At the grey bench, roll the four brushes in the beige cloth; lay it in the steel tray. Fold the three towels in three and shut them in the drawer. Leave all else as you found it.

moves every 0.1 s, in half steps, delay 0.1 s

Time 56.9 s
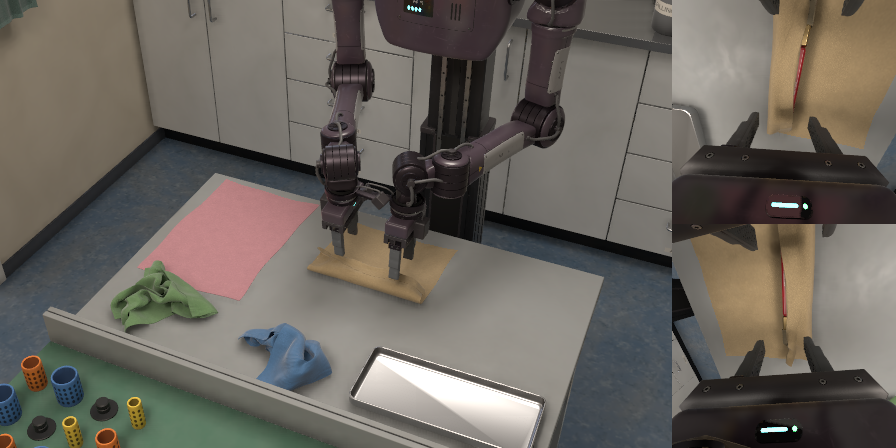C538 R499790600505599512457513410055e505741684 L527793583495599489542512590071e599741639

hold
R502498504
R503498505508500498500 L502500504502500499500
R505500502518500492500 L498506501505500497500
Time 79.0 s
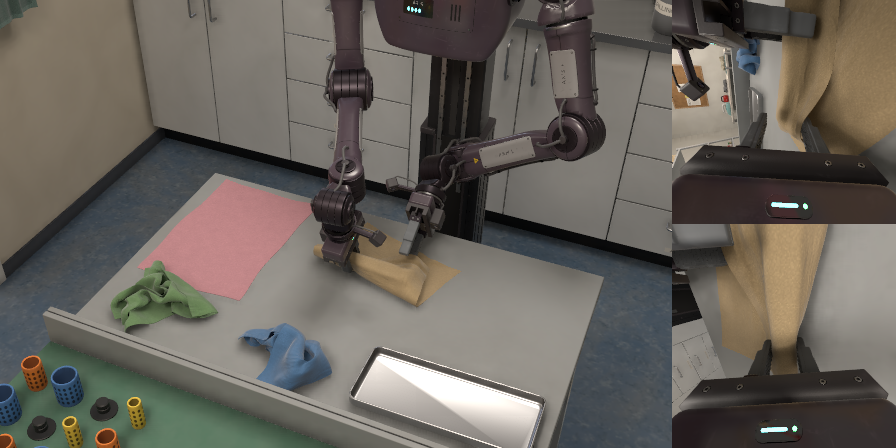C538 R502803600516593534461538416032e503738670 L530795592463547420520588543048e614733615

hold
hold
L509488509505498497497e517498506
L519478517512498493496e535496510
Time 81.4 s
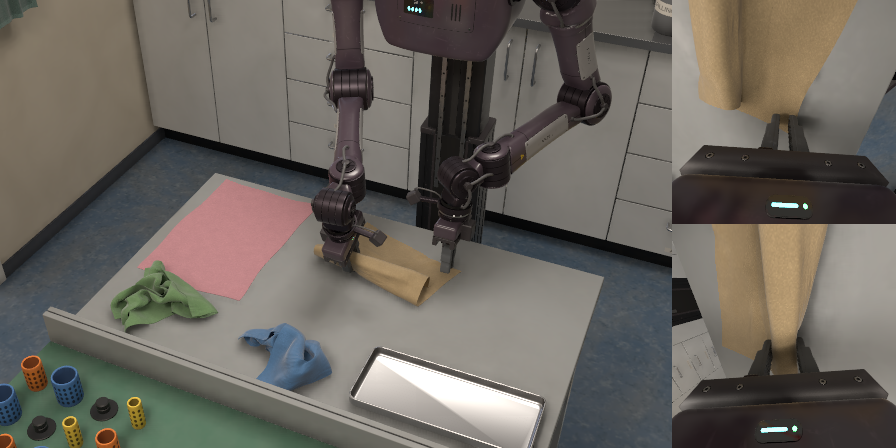C538 R502803601516593534461537416032e503738670 L552805595495599487541514590009e627737654

L498500501498500501497
hold
L499498503500500500500
hold
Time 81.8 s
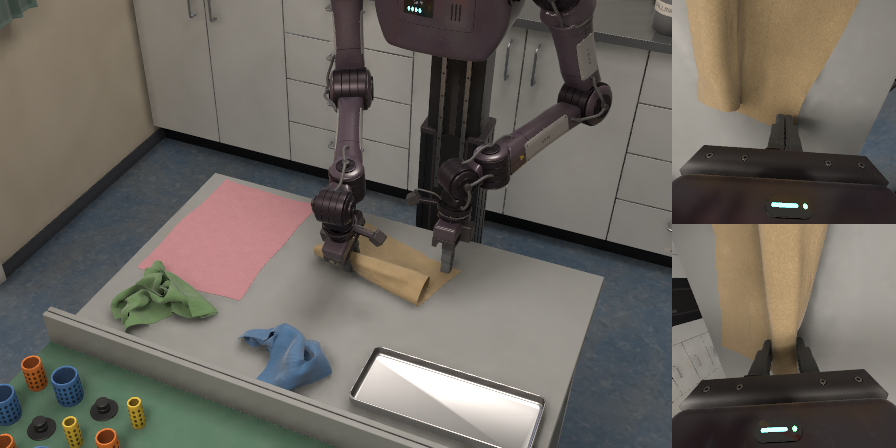C538 R502803601516593534461537416032e503738670 L552805595494599487541515590001e627737654

L501502502
L500502500
L500502500
L498502501
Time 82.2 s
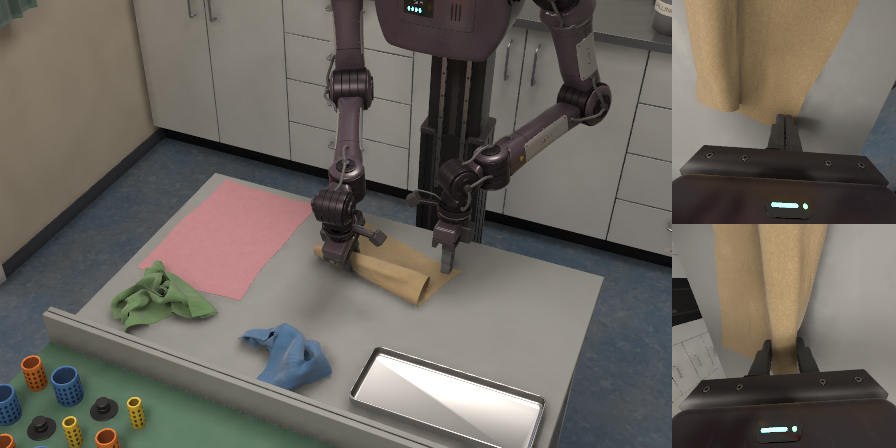C538 R502803601516593534461537416032e503738670 L552806595494599487541514590001e627738654

L499504503
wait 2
L501502511
L504502520
L506504527
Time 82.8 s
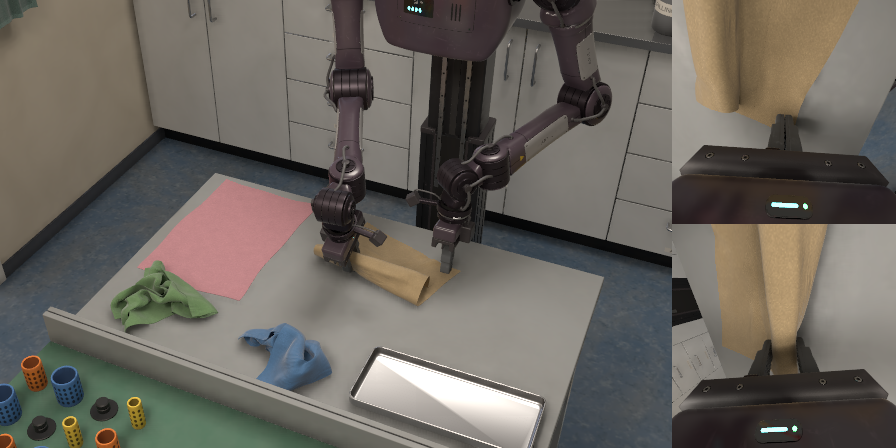C538 R502803601516593534461538416032e503738670 L552806596494599487541514590001e627737654

L507504528
L507506528
L508506527
L507506528
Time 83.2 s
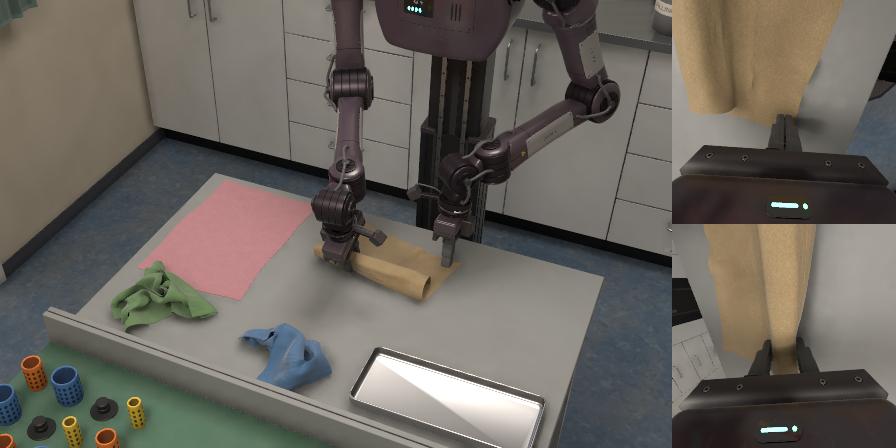C538 R502803601516593534461537416032e503738670 L553806601494599487541515590000e631736654

L505506529
L503508530
L503508530
L504508532
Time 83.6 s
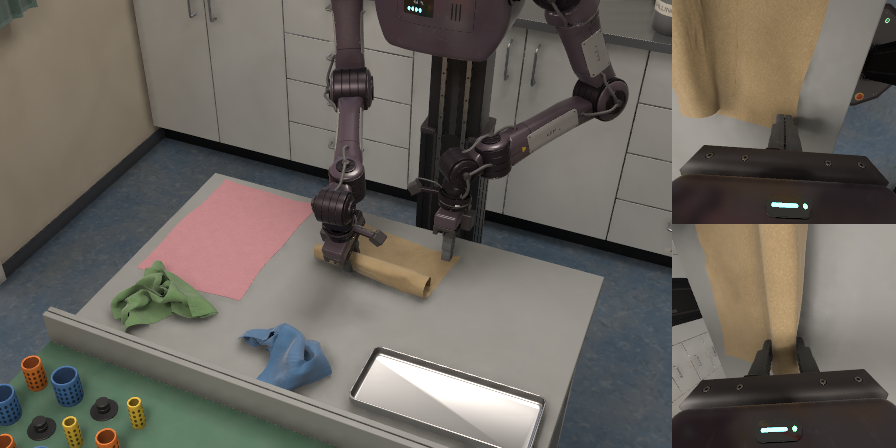C538 R502803601516593534461538416032e503738670 L553806606494599487541515590000e635734653

L504508532
L504508523
hold
L504508507
